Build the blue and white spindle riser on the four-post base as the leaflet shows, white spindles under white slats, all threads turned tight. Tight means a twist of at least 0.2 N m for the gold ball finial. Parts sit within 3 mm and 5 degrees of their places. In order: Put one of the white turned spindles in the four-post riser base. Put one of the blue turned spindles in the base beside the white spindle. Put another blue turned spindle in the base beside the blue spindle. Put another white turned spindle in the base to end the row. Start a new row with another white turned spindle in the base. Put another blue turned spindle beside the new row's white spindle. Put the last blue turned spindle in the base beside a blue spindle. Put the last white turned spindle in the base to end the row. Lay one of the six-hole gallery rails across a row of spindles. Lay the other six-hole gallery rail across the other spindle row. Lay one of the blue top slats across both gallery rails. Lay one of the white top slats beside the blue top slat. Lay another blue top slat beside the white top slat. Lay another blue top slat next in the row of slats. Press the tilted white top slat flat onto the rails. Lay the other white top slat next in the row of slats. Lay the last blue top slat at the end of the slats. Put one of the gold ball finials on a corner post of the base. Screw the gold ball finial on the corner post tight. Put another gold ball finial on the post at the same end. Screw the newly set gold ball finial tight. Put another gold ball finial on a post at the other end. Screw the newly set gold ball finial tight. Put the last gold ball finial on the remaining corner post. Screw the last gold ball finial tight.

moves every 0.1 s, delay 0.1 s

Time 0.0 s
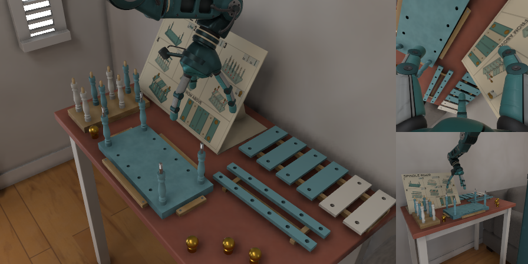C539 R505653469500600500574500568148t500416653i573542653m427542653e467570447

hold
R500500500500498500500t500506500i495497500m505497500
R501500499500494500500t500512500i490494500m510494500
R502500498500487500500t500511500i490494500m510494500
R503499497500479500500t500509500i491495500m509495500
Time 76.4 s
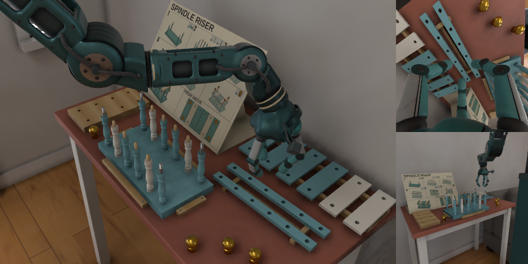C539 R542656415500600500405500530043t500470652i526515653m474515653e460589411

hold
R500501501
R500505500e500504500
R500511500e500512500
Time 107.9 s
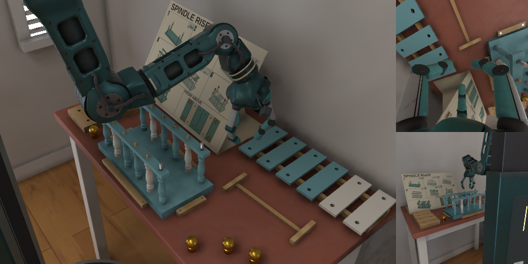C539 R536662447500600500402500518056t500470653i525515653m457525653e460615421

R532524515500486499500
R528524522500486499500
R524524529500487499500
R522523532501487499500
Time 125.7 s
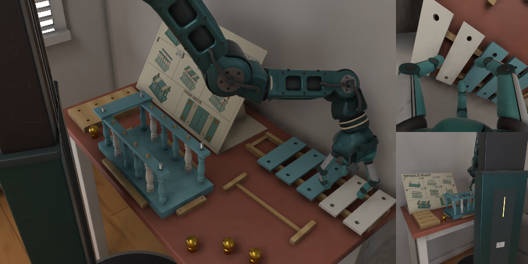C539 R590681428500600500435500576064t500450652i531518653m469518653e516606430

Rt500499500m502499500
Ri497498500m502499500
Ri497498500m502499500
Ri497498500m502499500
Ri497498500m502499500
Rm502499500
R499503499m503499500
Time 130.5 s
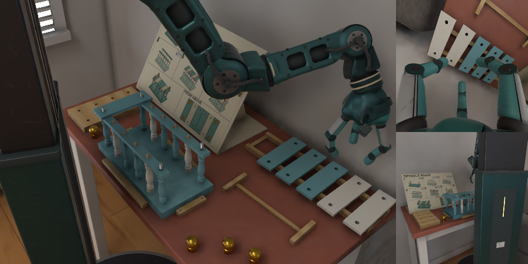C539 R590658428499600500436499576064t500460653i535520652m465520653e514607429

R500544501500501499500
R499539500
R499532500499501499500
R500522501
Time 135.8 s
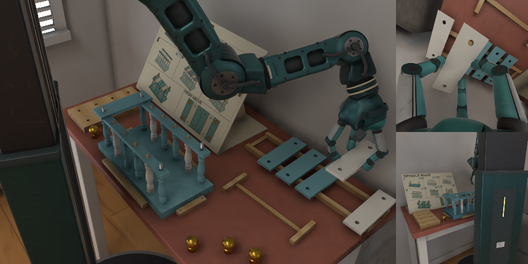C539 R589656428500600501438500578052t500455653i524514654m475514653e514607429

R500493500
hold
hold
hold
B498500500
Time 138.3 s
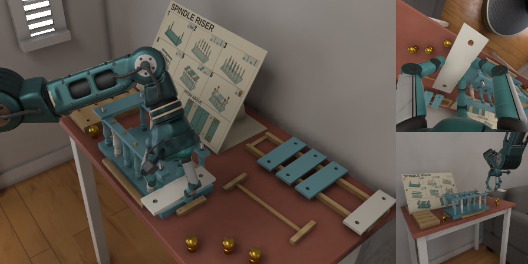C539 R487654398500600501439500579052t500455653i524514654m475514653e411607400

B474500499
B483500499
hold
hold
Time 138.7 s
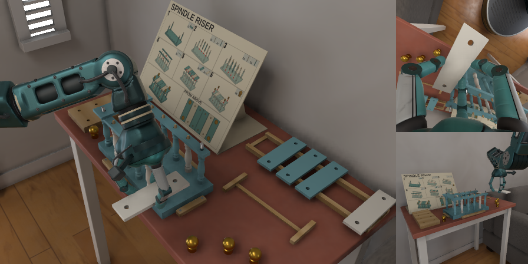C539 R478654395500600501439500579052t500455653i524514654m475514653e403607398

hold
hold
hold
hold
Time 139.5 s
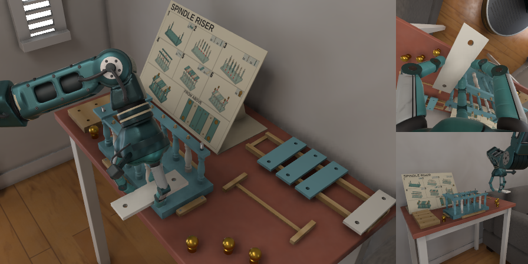C539 R478653397500600501439499579052t500455653i524514654m475514653e404607399

R493491531502500501500
R491493540503500502500
R489496545503500503500
R489499548503500503500
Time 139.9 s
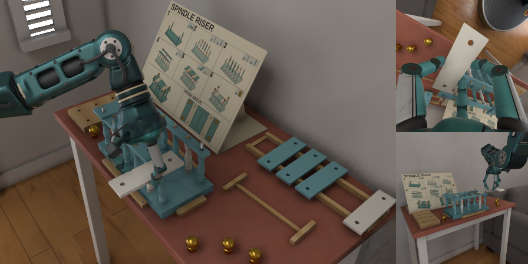C539 R475649412498600504439495579052t500455653i524514654m475514653e404606405

R489500549503500503500
R489499549504500503500
R488499549504500503500
R488499549504500502500
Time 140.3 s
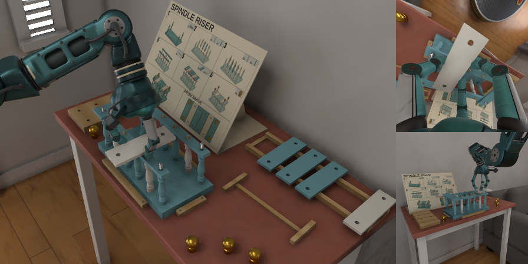C539 R470649430494600508440490579052t500455653i524514654m475514653e405604412

R488499549504500502500
R489499549504500503500
R489501546503499503500
R490504542503499502500
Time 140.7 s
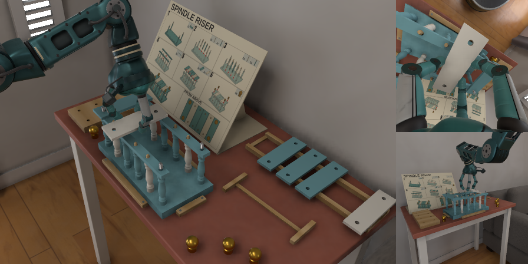C539 R464649454490599514440483578052t500455653i524514654m475514653e406598424

R492507534503500502500
R494508525
R497508515
R498507507501500500500
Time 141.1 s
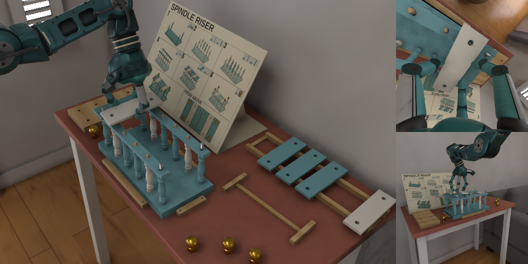C539 R461652468487598516440480578052t500455653i524514654m475514653e407594430

R500504502
hold
hold
hold
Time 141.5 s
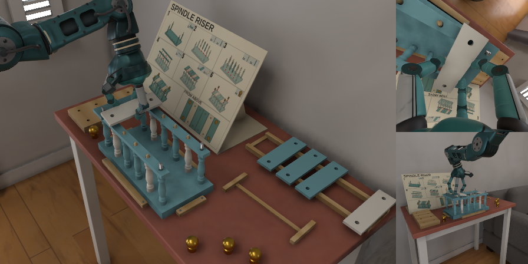C539 R461654469487598517440479578052t500455653i524514654m475514653e407594430

hold
R500501500500500501500
R501503500
R502504499500500501500
R501504499500500502500
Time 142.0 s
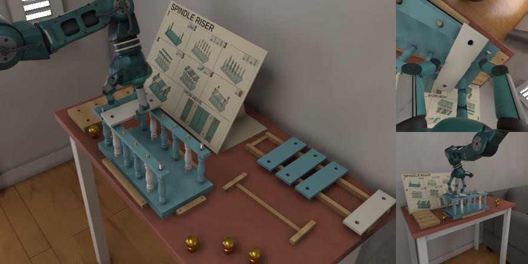C539 R461655469486598517441478578052t500455653i524514654m475514653e408593430

R501504500
R500503500
R500503500
R500502500
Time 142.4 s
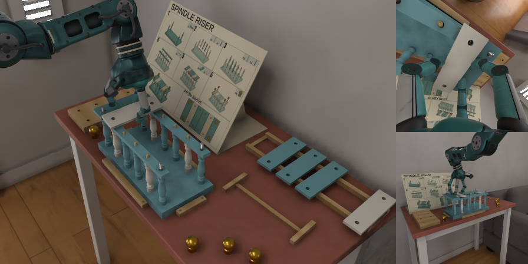C539 R461656469485597517441477577051t500455653i524514654m475514653e409592430

hold
Rt500506499
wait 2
Rt500494500i502501499m499500500
Rt500493501
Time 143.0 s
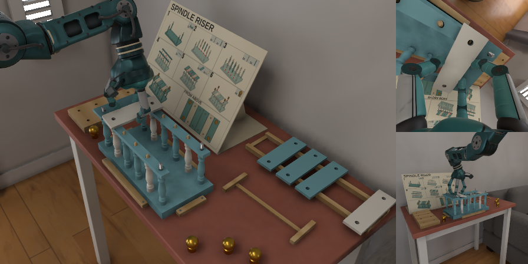C539 R461656469485597517441477577052t500453653i525514653m475514653e409592430

Rt500493501
Rt500496500
Rt500500499
hold
Rt500502499
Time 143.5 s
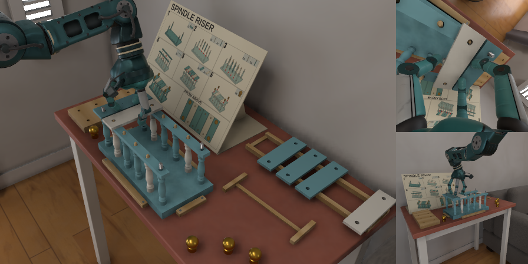C539 R461656469485597517441477577057t500449653i526515653m475514653e409592430

Rt500501500
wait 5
R500497500500499500500t500511500i509505500m488507500
R499493501499498500500m486508500
R499488502499495499500m490506500
R498485504499492499500m497502500
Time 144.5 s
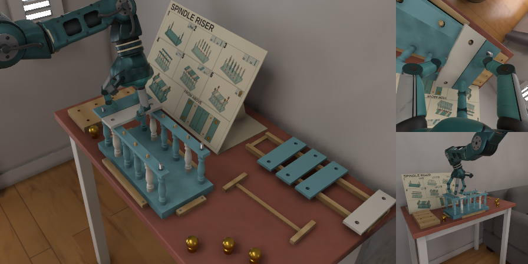C539 R461654469485598516438478575066t500457653i534520653m464521653e408593430

R498484506499488499500t500503499m501499500
R497485507498485498500t500502499
R497488507498485498500t500501500
R498491505499487498500
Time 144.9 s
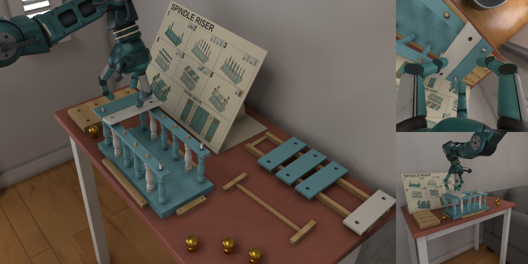C539 R460647472485598510424482562064t500460652i535520653m465520653e407593432

R499494504499491499500t500499500
R499496502499495499500
hold
R500500500500499500500
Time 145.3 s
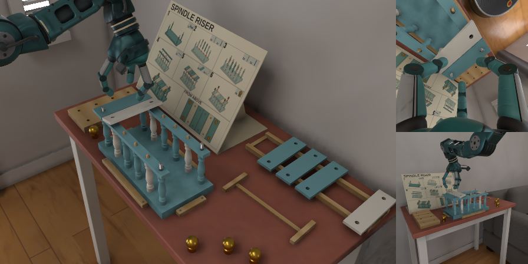C539 R460645473486599508418484555065t500459652i535520653m465520653e406593433

hold
hold
B501500499
B506500490
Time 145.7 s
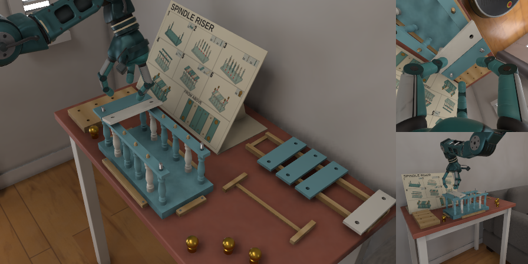C539 R460645473485599508418483554065t500459652i535520653m465520653e406593433

B516500474
R502501499 B527499456
B535498443
B539498437
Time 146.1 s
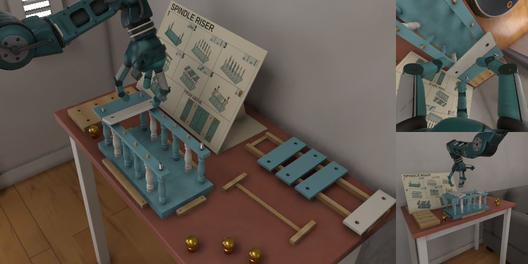C539 R478645460487599509425484564065t500459652i535520653m465520653e421593427

R503501498 B539498438
B534498444
B526499456
R496498501 B516499475
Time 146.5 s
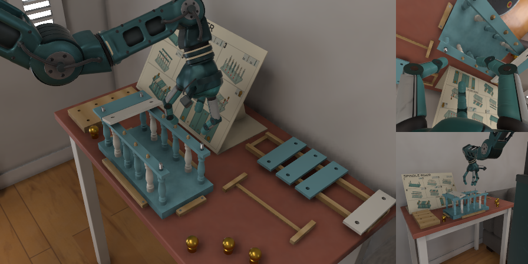C539 R505646438488599512437483575065t500459652i535520653m465520653e441593415

B508500492
R497499503 B510500502
B521500505
B535500506
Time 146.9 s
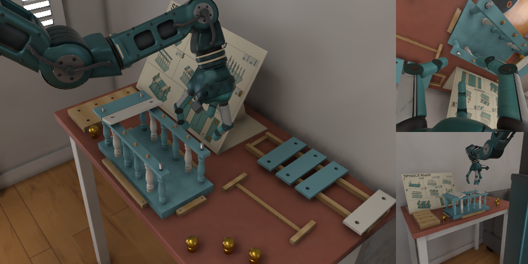C539 R509645438489599512437484576065t500459652i535520653m465520653e447593415

R506503499 B546500508
B555500510
B561500511
B563501512
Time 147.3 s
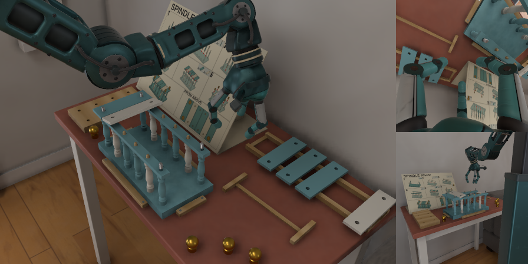C539 R532646440488599512435483574065t500459652i535520653m465520653e469593416

B563501512
B560500509
B554500507
B545500508
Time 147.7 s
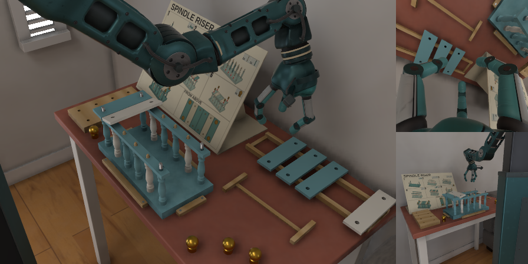C539 R553646444488599511434483573065t500459652i535520653m465520653e489593417

B535500507
B522500504
B509500502
hold
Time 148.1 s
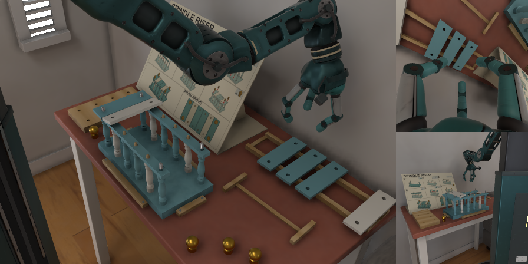C539 R566646446487599511432483571065t500459652i535520653m465520653e504593419

hold
hold
hold
hold
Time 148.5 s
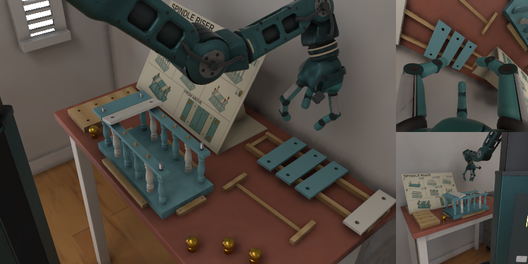C539 R565645446488599511432483572065t500459652i535520653m465520653e504593419

hold
hold
hold
R500500500500498500500
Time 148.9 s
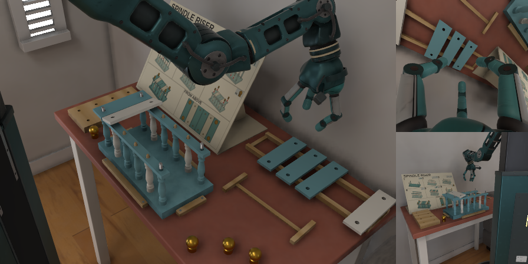C539 R565645446488599511432483572065t500459652i535520653m465520653e504593419

R501500500500496500500
R500500500499493499500
R500500500499490498500
R499500500499487498500
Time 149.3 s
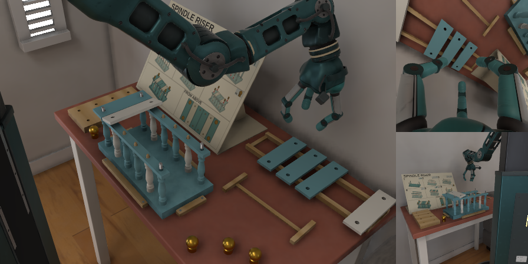C539 R565646446488599509425485565065t500459652i535520653m465520653e503594419

R499500500499485498500
R500500500498483497500
R500500501499483497500
R499503503499483497500
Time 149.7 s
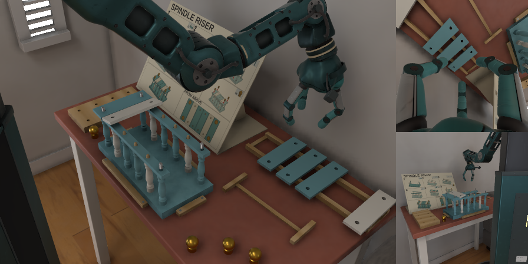C539 R565645446490599504411489545065t500459652i535520653m465520653e500597418

R499507504499483497500
R499512507500483497500
R498517510500483497500
R497521513500483497500
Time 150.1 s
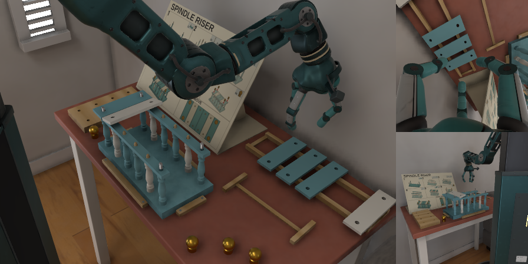C539 R565650449494600501402494521065t500459652i535520653m465520653e496600417

R497524514500483497500
R497525514500484497500
R497524514501484497500
R497521513501486497500
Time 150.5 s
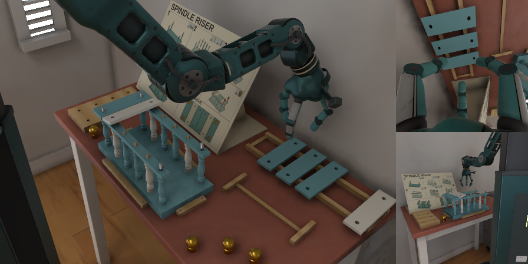C539 R564661455497600499400497496065t500459652i535520653m465520653e493602417

R497517510501488498500
R498512507501492498500
R499508504501495499500
hold
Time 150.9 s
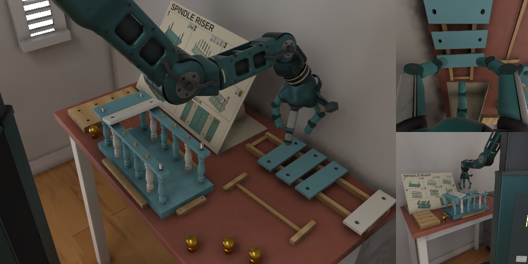C539 R563667458500600500401500483065t500459652i535520653m465520653e492603417

hold
hold
R500500500
hold
R500505500e500505500
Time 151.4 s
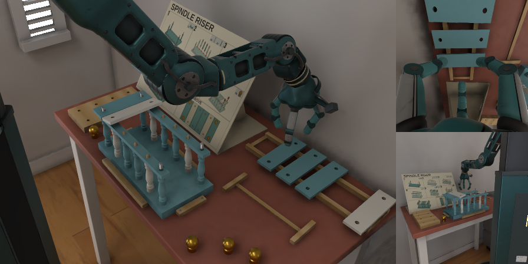C539 R563667458500600500402500483065t500459652i535520653m465520653e492603417

R500513500e500513500
R500521500e500519500
R501524500e500521501
R501523500e500521500
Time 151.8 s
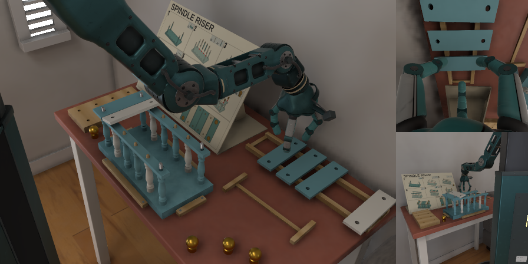C539 R563675458500600500402500483065t500459652i535520653m465520653e492609417

R500519500e499521500
R499512500e499518500
hold
hold
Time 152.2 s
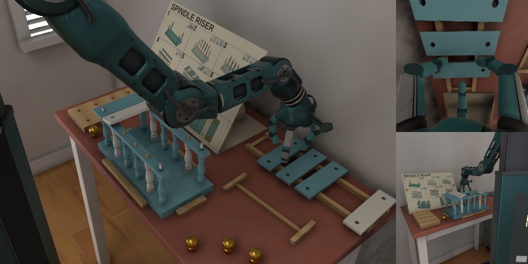C539 R563680458500600500402500483065t500459652i535520653m465520653e492617417

R500500500
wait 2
Rt500503501i498499500m497502500
hold
Rm497502500
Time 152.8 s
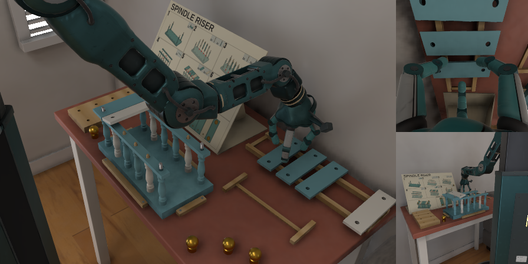C539 R563680458500600500402500483064t500460652i535520653m464521653e492616417

Rt500504500i498499500m497502500
Rt500505500i498499500m497502500
Ri498499500m497502500
Rt500505500i498499501m497502500
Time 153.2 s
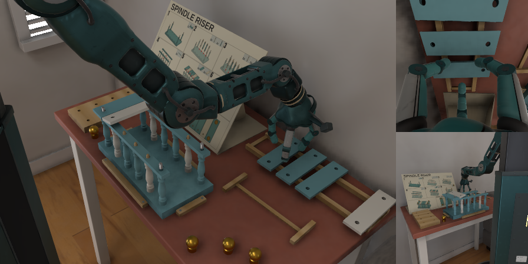C539 R563680458500600500402500483062t500466653i532519653m460523653e492616417

Rt500504500i498499501m497502500
Ri497498500
Ri496498500
hold
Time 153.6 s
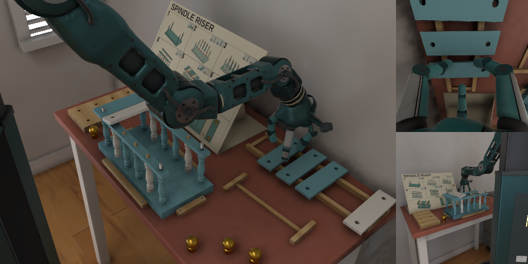C539 R563680458500600500402500483059t500470653i529517653m457525653e492616417

Ri497498500
Ri497498499
R501503500500499500500
R502506501499498499500
R502511501499498499500
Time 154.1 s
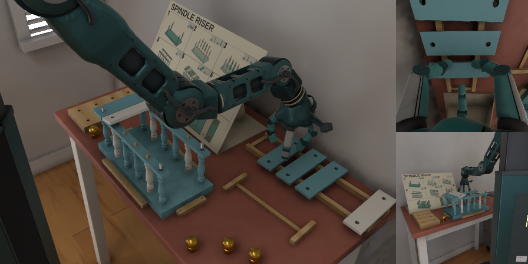C539 R563681458500600500402500482056t500470653i526515652m457525653e492616417

R502514501500498500500
R501513500
R500509500
hold
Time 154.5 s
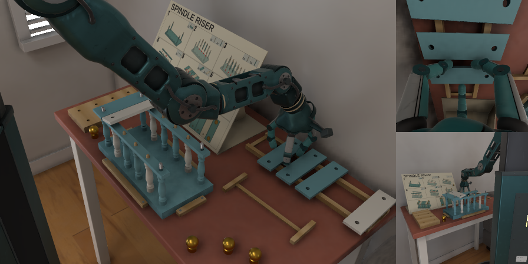C539 R564686459500600500402500480056t500470653i525515652m457525653e494615418

R500501500t500501499
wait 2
Rt500502500i498499500m504498500
hold
Rt500501500
Rm504498499
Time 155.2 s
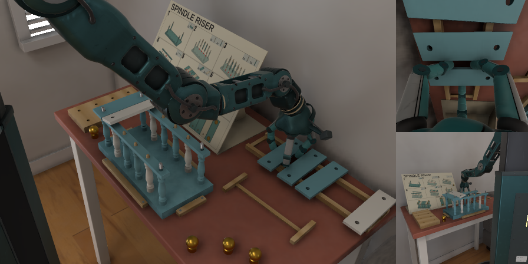C539 R564687459500600500402500480052t500472652i524514652m459524653e494615418

Rt500501500
Ri498499500m504498499
hold
Rt500502500
hold
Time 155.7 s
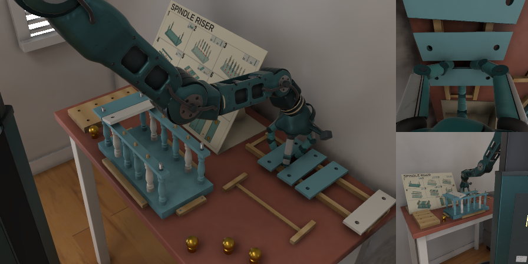C539 R564687459500600500402500480051t500473653i524514653m459524652e494615418

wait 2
R500494500
R500488500
R500477500
R500468500
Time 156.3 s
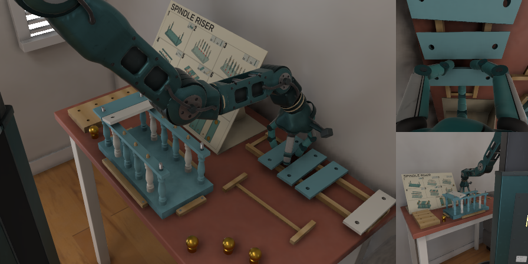C539 R564684459500600500402500480051t500473653i524514653m459524652e493616417

R500457500
R500451500
R499448500
R497448500
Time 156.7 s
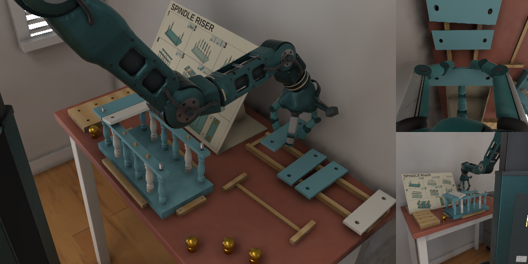C539 R564665459501600500402501480051t500473653i524514653m459524652e493616417

R490456499500500501500
R482466498501500502500
R470478498501501502500
R460489497501501502500
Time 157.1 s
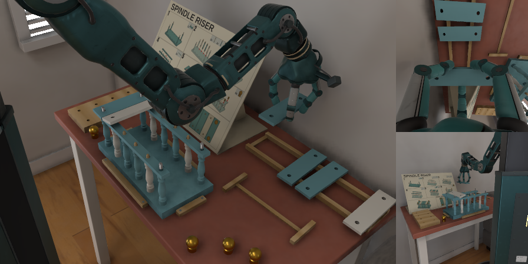C539 R559649458500600501402500480051t500473653i524514653m459524652e492616418

R452498496502501503500
R448502496503501504500
R447504496503501504500
R446505496503502503500
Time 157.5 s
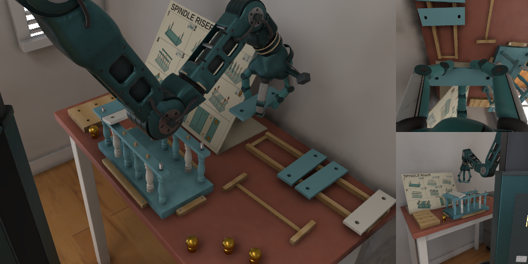C539 R537646457497600505402498481051t500473653i524514653m459524652e478624412

R446505496502502503500
R446504496502501504500
R446504496503501504500
R446505496503501503500
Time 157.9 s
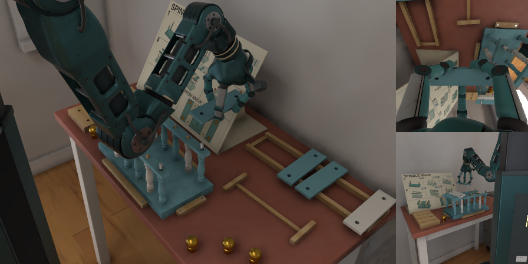C539 R514648455493599509402495483051t500473653i524514653m459524652e465629405

R446505496503501503500
R447505496503501503500
R449506496503502504500
R453508497
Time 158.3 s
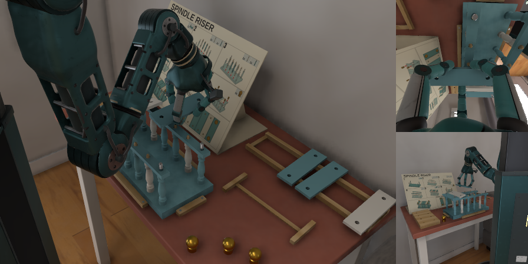C539 R493650453490599514402493484051t500473653i524514653m459524652e456631397

R462510497502501503500
R472511498
R483511499
R492509500501500501500
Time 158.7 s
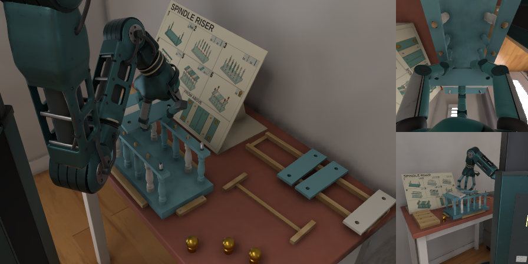C539 R475654452488598517402490486051t500473653i524514653m459524652e451632386

R497505500
hold
R500500500
hold
